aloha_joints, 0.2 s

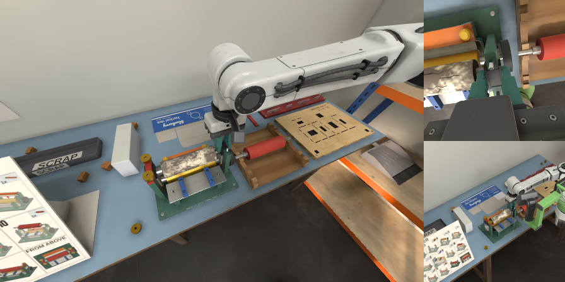R joints 55 97 -94 133 92 -83 80, 742 17 139, 0 0 -100, -4 -100 0, 24. Torso joints 362. Base. Head -25 50. Camera 512 162 479, 58 -27 -76, -43 -91 0
[0.956, 1.689, -1.639, 2.320, 1.611, -1.446, 1.398, 0.26, 0.362, 0.000, 0.000, 0.000, -0.439, 0.870]

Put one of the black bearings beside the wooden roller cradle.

[0.957, 1.708, -1.625, 2.320, 1.634, -1.443, 1.395, 0.00, 0.362, 0.000, 0.000, 0.000, -0.439, 0.870]
